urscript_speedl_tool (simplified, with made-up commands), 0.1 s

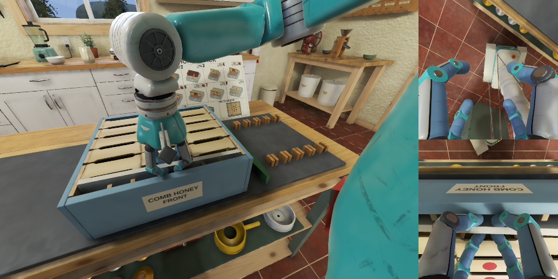R -83 228 240, -2 100 7, -90 -5 43, 20, tips 0 -18 122, 15 0 121, 0 15 122, -15 0 122. L -355 146 -47, 1 100 0, -11 0 99, 68, tips 0 41 123, 41 0 123, 0 -41 123, -41 0 123. Base. Head -46 34. Camera 358, 0 56 83, 100 0 0

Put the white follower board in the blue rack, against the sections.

right: speedl(in_tool([-0.003, 0.004, -0.067, 0.00, 0.00, 0.00]), a=5)
right: rq_move(200)
right: set_thumb([0.000, 0.000, 0.000])
right: set_index([0.000, 0.000, 0.000])
right: set_middle([0.000, 0.000, 0.000])
right: set_ring([0.000, 0.000, 0.000])
left: speedl(in_tool([0.000, 0.000, 0.000, 0.00, 0.00, 0.00]), a=5)
left: rq_move(117)
left: set_thumb([0.000, 0.000, 0.000])
left: set_index([0.000, 0.000, 0.000])
left: set_middle([0.000, 0.000, 0.000])
left: set_ring([0.000, 0.000, 0.000])
set_base([0.000, 0.000, 0.00])
set_head([0.00, 0.00])
